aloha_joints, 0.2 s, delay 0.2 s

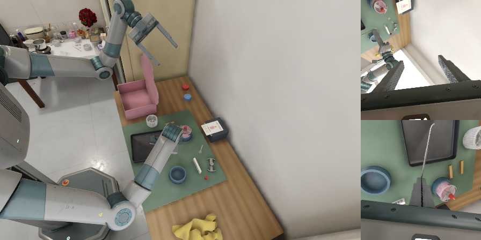R joints 44 19 -40 86 -132 93 -115, 688 -110 102, 15 25 -96, 40 87 29, 1. L joints 57 15 -4 101 66 -98 125, 725 121 511, 46 -76 -46, 82 17 55, 97. Torso joints 823. Base. Camera 488 -554 989, 27 54 -80, 92 -38 6
[0.991, 0.255, -0.068, 1.759, 1.145, -1.715, 2.186, 0.76, 0.776, 0.338, -0.706, 1.505, -2.305, 1.625, -2.014, 0.01, 0.823, 0.000, 0.000, 0.000]

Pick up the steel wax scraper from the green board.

[1.005, 0.272, -0.200, 1.680, 1.181, -1.747, 1.871, 0.55, 0.763, 0.283, -0.549, 1.462, -2.181, 1.664, -1.819, 0.00, 0.823, 0.000, 0.000, 0.000]
